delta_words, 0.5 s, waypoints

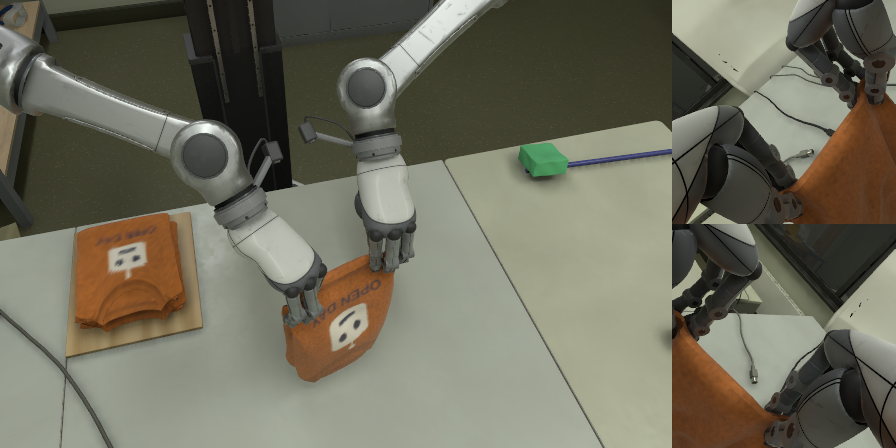R -42 603 359, 7 99 -11, 72 -13 -69, 3, tips 16 35 136, 26 52 135, 6 56 137, -11 52 131. L 63 605 434, 7 99 -11, -21 12 97, 2, tips 16 -38 135, 24 -56 136, 8 -57 136, -11 -52 132. Base. Camera 905, 0 77 64, 100 0 0

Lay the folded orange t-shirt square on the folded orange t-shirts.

R left 11 up 3 tipright 1 close 3t504533487i494486493m500490495r500500500 L left 11 up 4 tipright 1 close 2t503472489i498518493m499510495r500500500 B442418371
